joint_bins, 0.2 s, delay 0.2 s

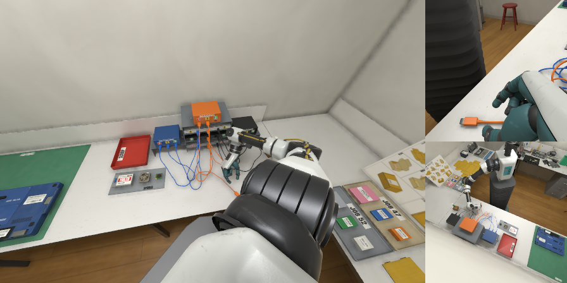R joints -15 58 87 106 -94 -62, 180 -396 71, -58 25 -78, 39 92 0, 18, tips 15 24 124, 15 70 125, 6 44 74, -10 41 66, -21 39 60. Torso joints 447. Base. Head -50 48. Camera 40 -67 748, 43 -51 -75, -77 -64 0

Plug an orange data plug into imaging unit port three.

129 126 126 125 127 126 47 128 128 128 128 128 128 128 128 128 128 128 128 128 128 128 128 128 128 128 128 128
